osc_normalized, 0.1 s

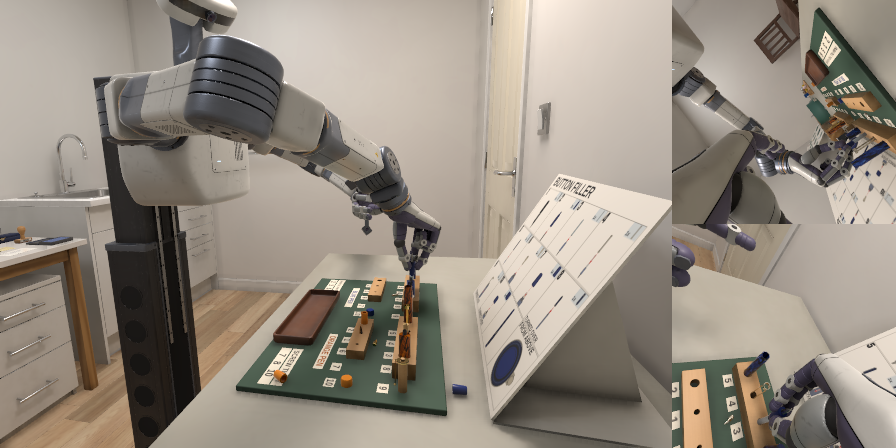R 547 -44 890, 0 0 -100, 71 71 0, 3, tips 15 34 124, 24 51 125, 6 54 125, -10 43 56, -22 42 51. L 476 111 974, 76 -65 0, 65 76 0, 96, tips 15 12 123, 23 -106 124, 6 -106 125, -10 -40 66, -21 -39 60. Base. Camera 570 -825 1121, -22 96 -18, 97 22 -3

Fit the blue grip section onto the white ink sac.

[0.000, 0.000, -0.018, 0.000, 0.000, 0.000, 1.00, 0.000, 0.000, 0.000, 0.000, 0.000, 0.000, 0.000, 0.000, 0.000, 0.000, 0.000, 0.000, 0.000, 0.000, 0.000, 0.000, 0.000, 0.000, 0.000, 0.000, 0.000, -1.00, 0.000, 0.000, 0.000, 0.000, 0.000, 0.000, 0.000, 0.000, 0.000, 0.000, 0.000, 0.000, 0.000, 0.000, 0.000, 0.000, 0.000, 0.000]
